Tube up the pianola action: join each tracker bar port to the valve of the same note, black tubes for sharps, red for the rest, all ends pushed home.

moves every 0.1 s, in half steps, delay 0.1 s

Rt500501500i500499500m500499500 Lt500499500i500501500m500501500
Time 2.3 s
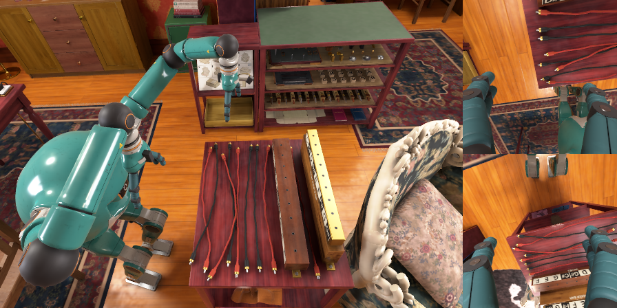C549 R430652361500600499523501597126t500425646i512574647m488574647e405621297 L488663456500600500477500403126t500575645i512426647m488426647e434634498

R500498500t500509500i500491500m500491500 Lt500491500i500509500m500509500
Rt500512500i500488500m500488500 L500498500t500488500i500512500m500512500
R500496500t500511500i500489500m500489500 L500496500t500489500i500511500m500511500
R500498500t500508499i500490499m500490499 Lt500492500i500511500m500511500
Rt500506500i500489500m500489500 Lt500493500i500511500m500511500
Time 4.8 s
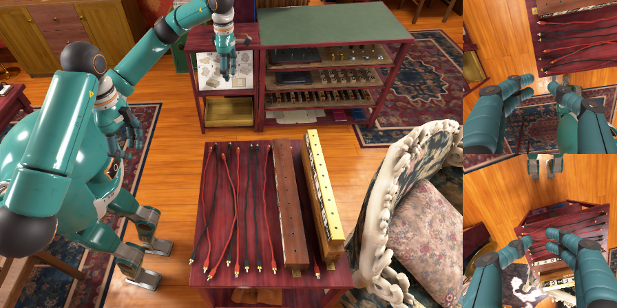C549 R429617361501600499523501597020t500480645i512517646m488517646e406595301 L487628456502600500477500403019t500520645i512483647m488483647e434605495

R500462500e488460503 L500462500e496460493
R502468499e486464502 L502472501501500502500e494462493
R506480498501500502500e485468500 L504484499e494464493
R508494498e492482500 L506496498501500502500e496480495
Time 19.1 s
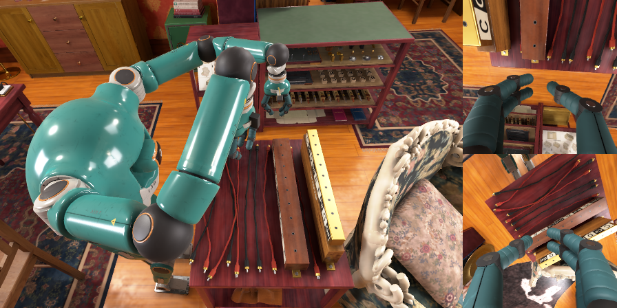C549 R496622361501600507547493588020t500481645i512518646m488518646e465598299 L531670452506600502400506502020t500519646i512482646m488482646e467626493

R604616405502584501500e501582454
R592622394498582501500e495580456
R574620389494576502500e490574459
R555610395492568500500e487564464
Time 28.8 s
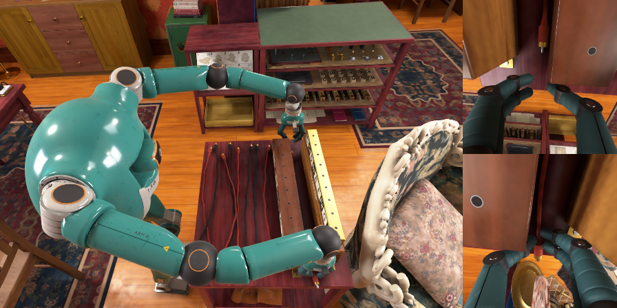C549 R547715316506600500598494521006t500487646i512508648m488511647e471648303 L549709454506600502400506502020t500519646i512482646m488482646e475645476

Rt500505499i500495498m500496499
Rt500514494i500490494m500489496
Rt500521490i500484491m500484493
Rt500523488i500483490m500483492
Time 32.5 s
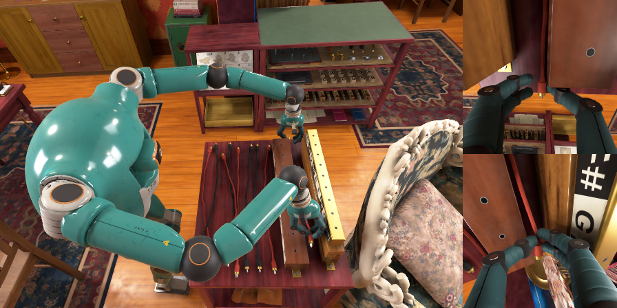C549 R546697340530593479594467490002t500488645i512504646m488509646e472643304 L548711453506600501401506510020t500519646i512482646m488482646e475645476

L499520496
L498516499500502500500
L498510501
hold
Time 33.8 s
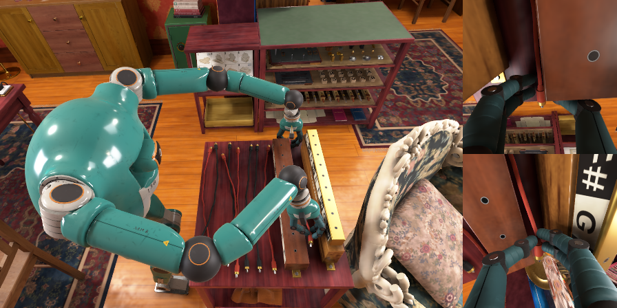C549 R546697340530593479594467490001t500488645i512504646m488509646e472643304 L548715452505600501402505517011t500515645i512486646m488486646e475647475

R500500500 Li500504500m500504500
Lt500501500i500504500m500499500
Li500505500m500499500
Li500505500
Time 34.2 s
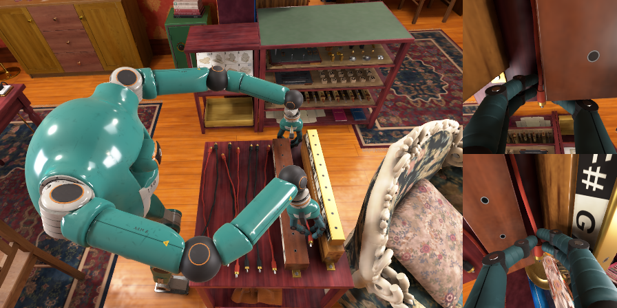C549 R546697340530593479594467490001t500488645i512504646m488509646e472643304 L548715452506600501402505517007t500514645i512490647m488489647e475647475

Li500505500
Lt500501501i500506500
Li500506500
Lt500497499i500504498m500504499
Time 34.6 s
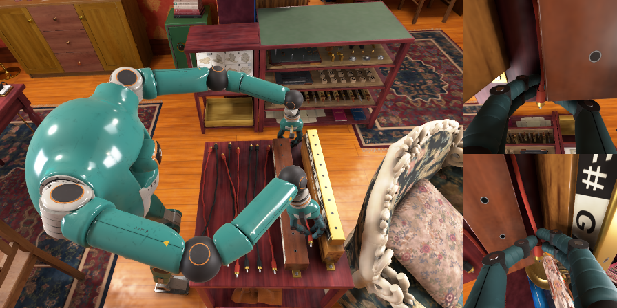C549 R546697340530593479594467490001t500488645i512504646m488509646e472643304 L548715452506600501402506517007t500515645i512494647m488488647e475647475

Lt500493497i500507496m500507498
Lt500494498i500506497m500505498
Lt500494498m500504498
Lt500493498i500507497m500504498
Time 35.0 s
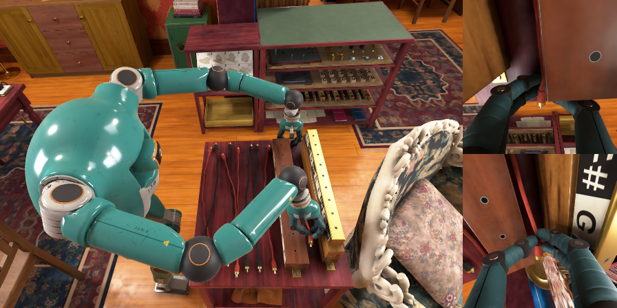C549 R546697340530593479594467490001t500488645i512504646m488509646e472643304 L548715452506600501402506517005t500515645i512495647m488490646e475647475

Lt500492497m500505498
Li500508496m500506498
Lt500491497i500509496
Lt500490496i500510496m500507498
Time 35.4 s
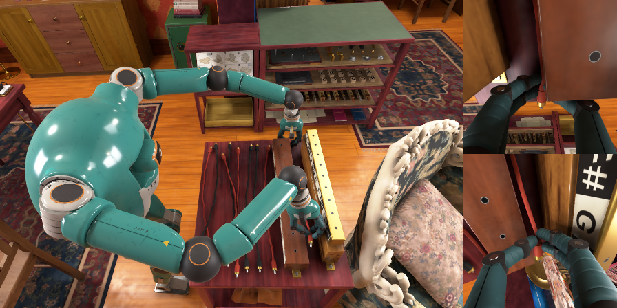C549 R546697340530593479594467490001t500488645i512504646m488509646e472643304 L548715452506600501402506517004t500514645i512495647m488491646e475647475

R500498500504500499500 L499496502498500501500t500489495i500510495m500507497
R498494499510500497500 L501488502496500501500t500488495i500511495m500508497
R496490495516500497500 L501472504492500500500i500512495
R494488493524500495500 L502456501488500501500t500487494i500512494m500509496
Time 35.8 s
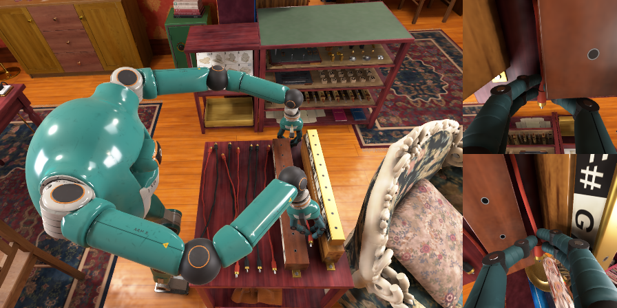C549 R546697340531593482594466489001t500488645i512504646m488509646e472644302 L548715452506600499402506517004t500514645i512495647m488491646e475647476

R492484494531500493500 L503446503484500501500t500490496i500510495m500507497
R491482492535502492500e470506440 L503440503480500502500
R489482491537502491500e465508435 L499440498475498501500t500487495i500512495m500509497
R486484489540502488500e456518434 L497444490471498500500t500485493i500513493m500511495
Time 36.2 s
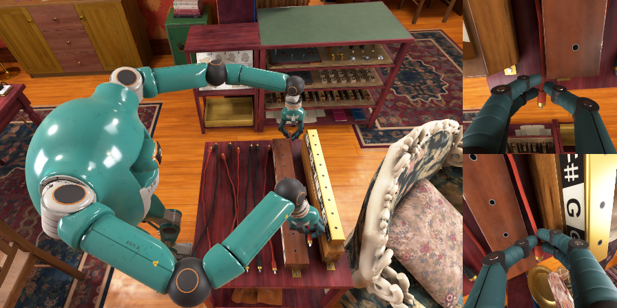C549 R545694339536593502592465481001t500488645i512504646m488509646e467645291 L549703453505599487402507516003t500514645i512495647m488491646e474643480

R482484487544504485500 L491448484462496499500t500483492i500515492m500512494
R478484483545504483500 L487450477455494496500t500482492i500516492m500513494
R474488481547506482500 L481460470449494496500t500482491m500513494
R471486479548508480500 L481460462444494495500t500481491i500517492m500514494e464524548
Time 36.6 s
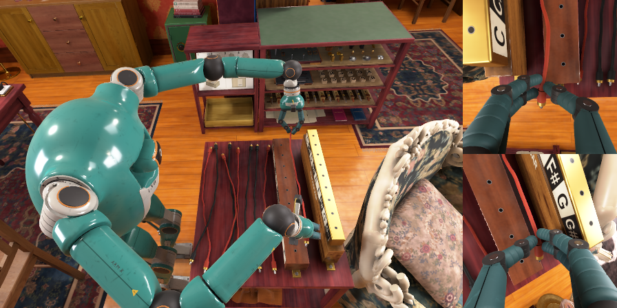C549 R541690337546584529587464468001t500488645i512504646m488509646e455650276 L547691449507592461401512511003t500513645i512495647m488492646e470642487

R472488481548510478500 L481460458444490493500t500480490i500517491m500514493
R474492483548512478500 L482462453444486493500i500518491m500515493
R477496484546516478500 L484466446446482493500t500479490
R478496483544518479500 L488468439448480492500
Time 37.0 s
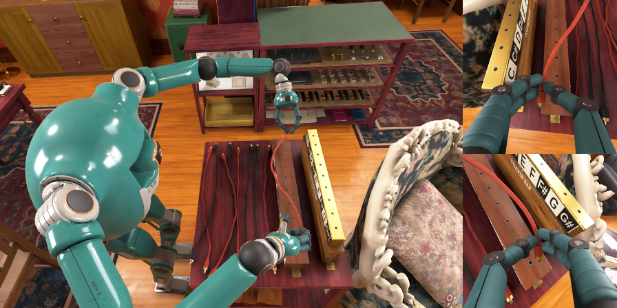C549 R535687334561561551578465449001t500488645i512503646m488509646e437658264 L543682439515568429402519497002t500513645i512496647m488492646e462649497

R481498485544522479500 L491470434448478492500
R482500487542524479500 L493472427450474492500
R481502491540528480500 L499474419454468493500t500479489
R483502490536532481500 L506472413457466494500i500518490e480552487
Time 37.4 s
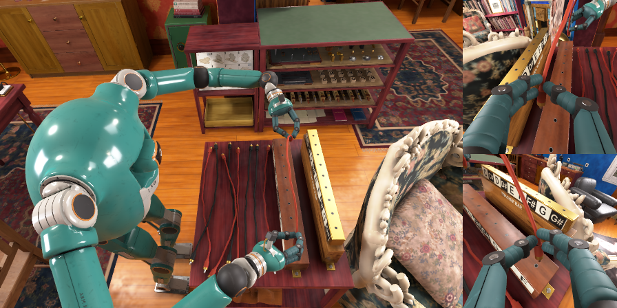C549 R531686331576532556564475427001t500488645i512503646m488509646e422670261 L541674424532536412406519473002t500513645i512496647m488492646e453663501

R486506487531534485500 L514474411463464496500
R490506488526534488500 L518478411470464496500
R493506492521528492500 L518482426476470497500
R496506495513518494500 L513488444482482497500
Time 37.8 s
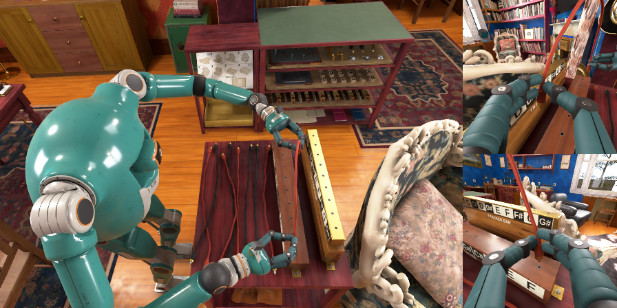C549 R528685329591510541542488410001t500488645i512503646m488509646e407697279 L544668404556510418417511445002t500513645i512496647m488492646e453669497

R497504497507512496500 L512490461489488497500
R498506499508510498500 L514498469492488500500
R499504498508510498500 L520498475494486500500
R499506498506510498500 L519506465494488502500
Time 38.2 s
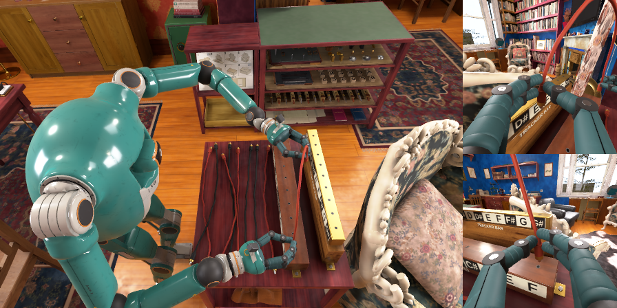C549 R528686328595504531531495405001t500488645i512503646m488509646e403706292 L547665394565500424424506435002t500513645i512496647m488492646e463651495

R504508499508512498500 L533506449492488500500e535506442
R508512498508514498500 L547510432492486500500e540522422
R510516497506512498500 L548516436494488502500e533522422
R512514499504508499500 L540516451496490501500
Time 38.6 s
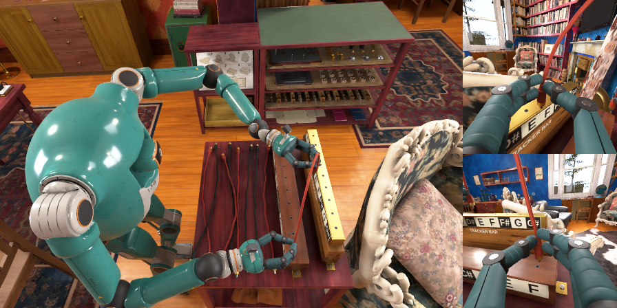C549 R529688328597501522522500403001t500488645i512503646m488509646e401711303 L554667384572496431431502428002t500513645i512496647m488492646e471651483

R513508500 L527510471
R509510502 L514510485
R505504503 L507506494
hold
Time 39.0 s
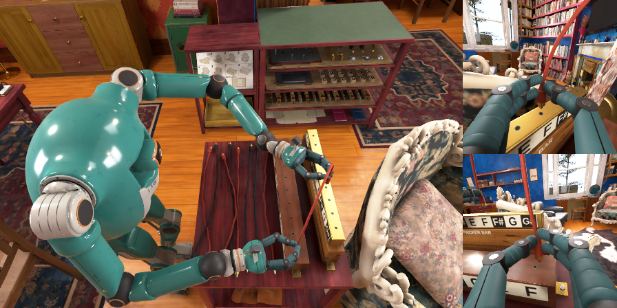C549 R531690327598500519519501402001t500488645i512503646m488509646e402712307 L561669377575495434434500425002t500513645i512496647m488492646e474655473

hold
hold
R499504502501500502500 L498504501
R500510506 L499508502498498501500
R499514511501500502500 L501514502497500503500
